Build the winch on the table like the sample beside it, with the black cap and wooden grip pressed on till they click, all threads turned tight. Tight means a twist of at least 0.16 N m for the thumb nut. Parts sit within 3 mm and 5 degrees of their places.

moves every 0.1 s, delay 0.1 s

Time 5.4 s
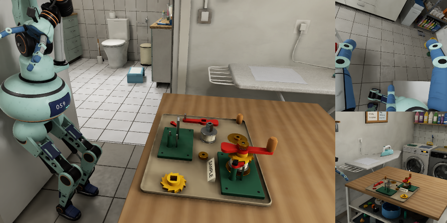C528 R381554436463560429412503547142t500418647i571541647m429541647e348467525

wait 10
R502501501499502497500
R504503502499505492500
R507507503498509486500
R510510505497513479500
R514512507496518472500
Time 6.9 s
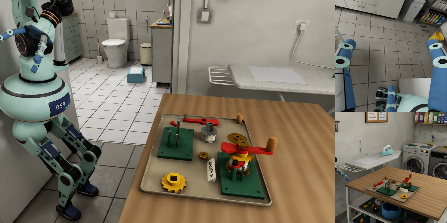C528 R383556436465563430417514554142t500418647i571541647m429541647e348467525

R517514509496524466500
R520515511498528463500
R522514512499530462500
R522513512499532462500
R523512512501533462500
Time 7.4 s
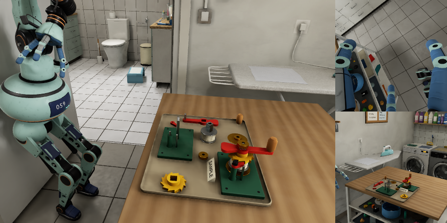C528 R394564443481578440481557580142t500418647i571541647m429541647e349467524

R524510512502534463500
R525508512504535464500
R525507512506537465500
R525505512507537466500
R526503511508538466500
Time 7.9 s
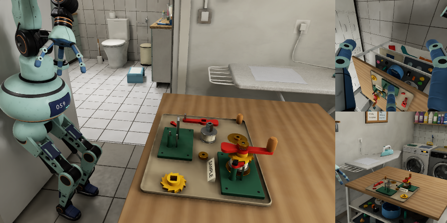C528 R407569449499587450561540568142t500418647i571541647m429541647e349467523

R526501510509538467500
R525499509510538468500
R525498508512538469500
R525496507513538469500
R525495506514539470500
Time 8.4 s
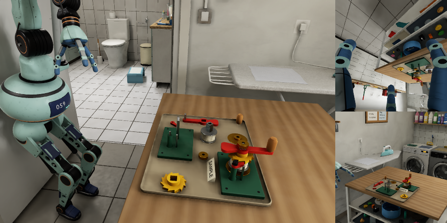C528 R421570455520589458598481506142t500418647i571541647m429541647e349467523

R525493504516538470500
R524492503517537470500
R523490502517537471500
R522489502518536472500
R521488500519535472500
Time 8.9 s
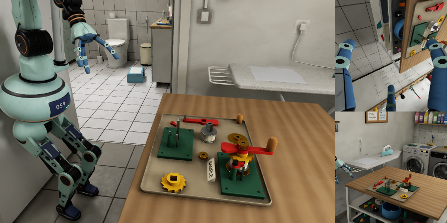C528 R437565457542582462544445429142t500418647i571541647m429541647e350467522

R520488499520534472500
R519487498520532473500
R518486498521531473500
R517485497521530473500
R517484497521528474500
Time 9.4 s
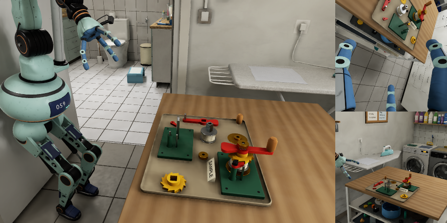C528 R447558456556573461474470408142t500418647i571541647m429541647e350467522

R516484497521526475500
R514485497520524476500
R511487497516520479500
R509489498513515484500
R507492499509509489500
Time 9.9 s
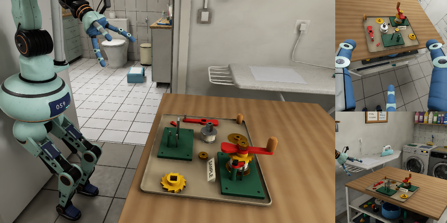C528 R456549454567559456431528433142t500418647i571541647m429541647e350467521

R504495500505505493500
hold
R500500501501500499500
R501500500
hold
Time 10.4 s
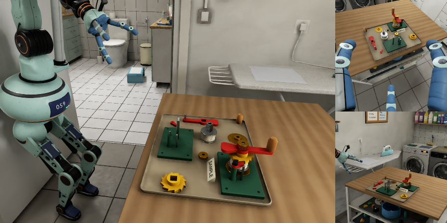C528 R457547454569557455429539441142t500418647i571541647m429541647e350467521

hold
hold
hold
R500500500500500500500 B502499501
B506495502
B513490505
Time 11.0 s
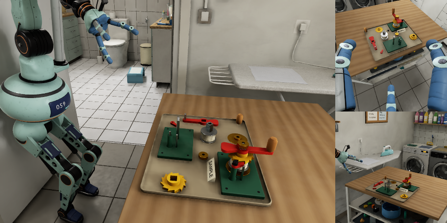C528 R458547453569557455430539441142t500418647i571541647m429541647e351467521

B521485508
B528480510
B534476512
B538472514
B542469515
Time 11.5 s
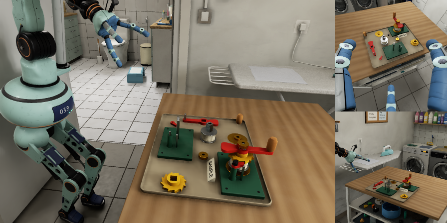C528 R472547441571557458432539438142t500418647i571541647m429541647e363467504

B546467517
B548466518
B550465518
B550464518
B549465518
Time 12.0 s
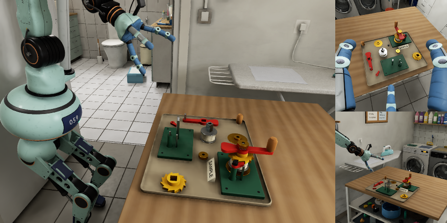C528 R494547425573557463436539434142t500418647i571541647m429541647e379467484

B546467517
B544468516
B539471514
B535475513
B529480511
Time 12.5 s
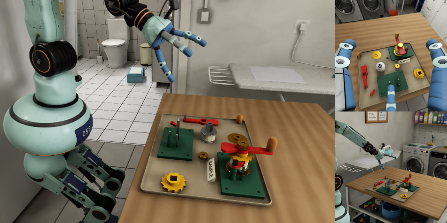C528 R519547408575557468440539430142t500418647i571541647m429541647e402467457

B523483509
B516488506
B509493503
hold
hold
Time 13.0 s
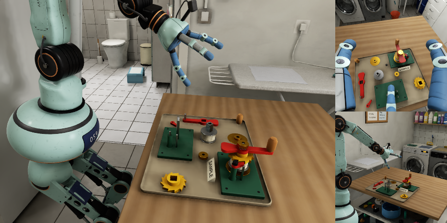C528 R527547404576557469442539429142t500418647i571541647m429541647e409467451

hold
hold
hold
hold
hold
R503501501500499501500t500509500i492495500m508495500
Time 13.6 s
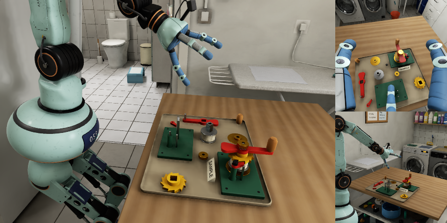C528 R526547404576557469442539429142t500418647i571541647m429541647e409467451

R507503501500498502500t500512500i490494500m510494500
R513506502500496505500t500511500i490495500m510495500
R519508503500494507500t500508499i491495499m509495499
R525511504500492510500t500506500i491495500m509495500
R528514505499491512500t500505500i491494500m509494500
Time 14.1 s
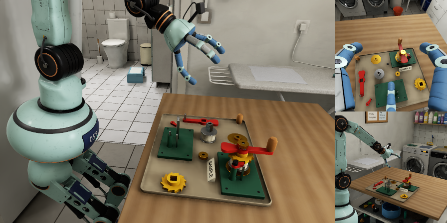C528 R533550405573563474444534425117t500432647i557533647m443533647e418468447

R528517504498490513500t500506500i490494500m510494500
R528519503498490513500t500507500i490494500m510494500
R526520502498490513500t500508500i490494500m510494500
R524521501498491513500t500508500i490494499m510494499
R522521501498492513500t500508500i490494495m510494495
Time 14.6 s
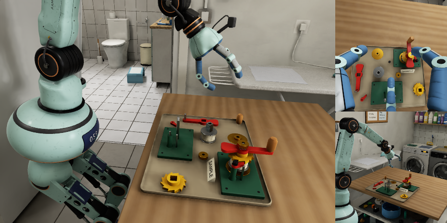C528 R547560407558580484452518414089t500442647i543525647m457525647e439473441

R520522501498493513500t500508500i490494491m510494491
R519523501499494513500t500509500i488494487m512494487
R518523501500495513500t500511495i490494490m510494490
R517524504502495512500t500512492i491495494m509495494
R515525506503496511500t500512489i497498498m503498498
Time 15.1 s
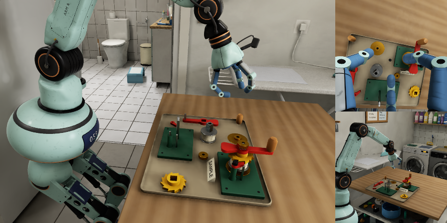C528 R557573408538592488460505409053t500457644i526515634m474515634e458483436

R514525507503497512500t500513490i497498500m503498500
R513525508503497512500t500510493i498499500m502499500
R511526508503497511500t500507497
R509527509503497511500t500499503i495497498m505497498
R507530509502497511500t500505499i485491491m515491491
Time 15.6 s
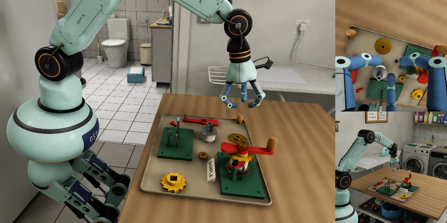C528 R564587412517598496465502406036t500473633i522513633m478513633e475497434

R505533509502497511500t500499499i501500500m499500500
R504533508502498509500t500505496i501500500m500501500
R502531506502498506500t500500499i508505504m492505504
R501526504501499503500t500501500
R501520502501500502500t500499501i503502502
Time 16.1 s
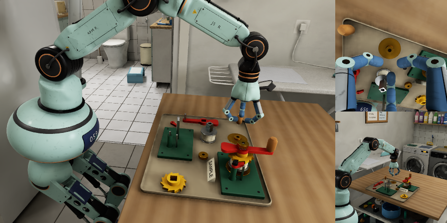C528 R565604417501600500469500405031t500475632i520511631m480511631e486511433

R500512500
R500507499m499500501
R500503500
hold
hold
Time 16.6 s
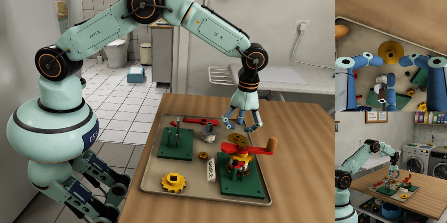C528 R566609417500600500469500405035t500474633i522512633m478513633e487513433

hold
R499494501500498500500
R498490504500496500500
R496496510500491500500
R494506514500486500500
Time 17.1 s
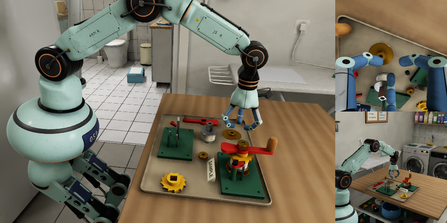C528 R565607418500600500473500404035t500474633i522512633m478513633e486511434

R495513511500489500500
R498513505500495500500
R499509501
hold
hold
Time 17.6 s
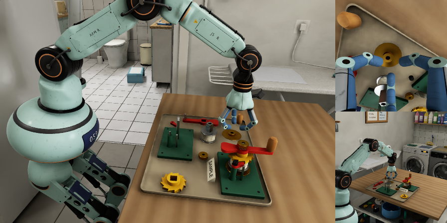C528 R563612422500600500486500401035t500474633i522512633m478513633e486511435

hold
R499504502
R498508504
R498512504
R499515502
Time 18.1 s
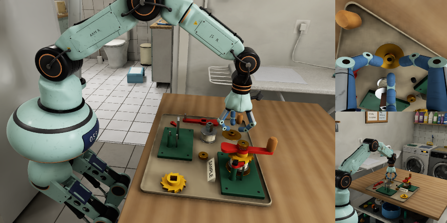C528 R562615423500600500486500401035t500474633i522512633m478513633e487512435

R500513501
R500509500
hold
hold
Rt500505500i496498500m505498500
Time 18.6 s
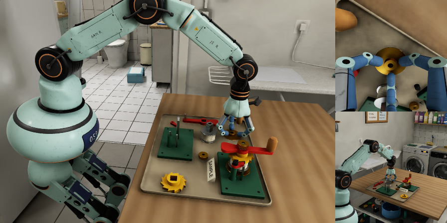C528 R562619423500600500486500401035t500474633i522512633m478513633e488514435

hold
Rt500505500i495498500m505498500
Rt500504500i495497500m505497500
Ri496497500m504497500
Rt500503500i496497500m504497500
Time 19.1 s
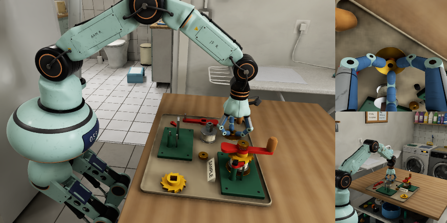C528 R562619423500600500486500401021t500481633i516509633m484509633e488514435

Rt500504500i495497500m505497500
Rt500501499i498499498m502498498
Rt500503497i494497495m506497495
Rt500506495i491495493m509495493
Ri490495493m510495493
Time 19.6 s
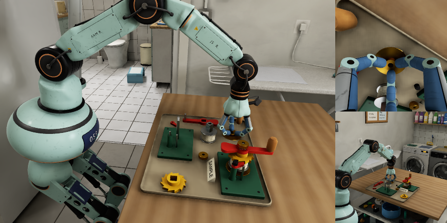C528 R562619423500600500486500401020t500481633i515508633m485509633e488514435

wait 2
R500494500
R498486500
R490474498
R480463495
R467457493500501500500
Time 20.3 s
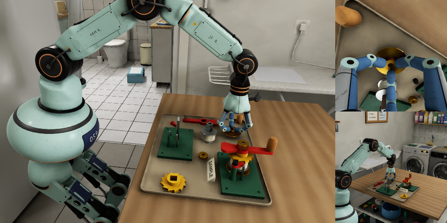C528 R561614423500600500486500401020t500481633i515508633m485509633e485510435

R456458491
R450463490500501500500
R448470489
R448482489500502501500
R449493489
